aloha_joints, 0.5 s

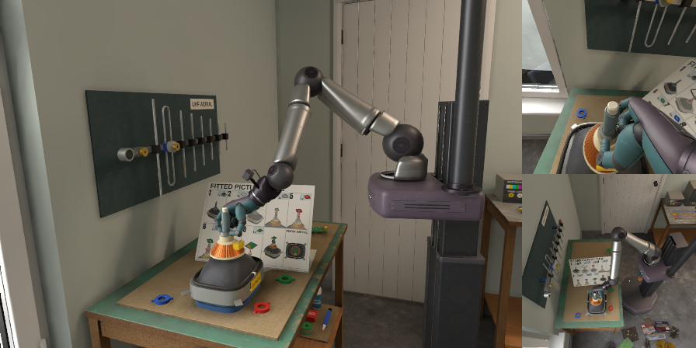R joints 12 56 43 113 44 -46 -11, 570 197 191, 26 44 -86, 88 -48 2, 19, tips 18 23 107, 17 68 108, 6 45 66, -10 42 58, -22 41 53. Torso joints 820. Base. Camera 243 1130 552, 22 -96 -18, -98 -22 -3
[0.216, 0.974, 0.752, 1.971, 0.762, -0.794, -0.191, 0.19, 0.018, 0.023, 0.107, 0.017, 0.068, 0.108, 0.006, 0.045, 0.066, -0.010, 0.042, 0.058, -0.022, 0.041, 0.053, 0.820, 0.000, 0.000, 0.000]

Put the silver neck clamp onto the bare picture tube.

[0.215, 0.976, 0.751, 1.970, 0.761, -0.795, -0.191, 0.33, 0.016, 0.012, 0.110, 0.016, 0.080, 0.108, 0.006, 0.045, 0.068, -0.010, 0.042, 0.060, -0.022, 0.041, 0.054, 0.820, 0.000, 0.000, 0.000]
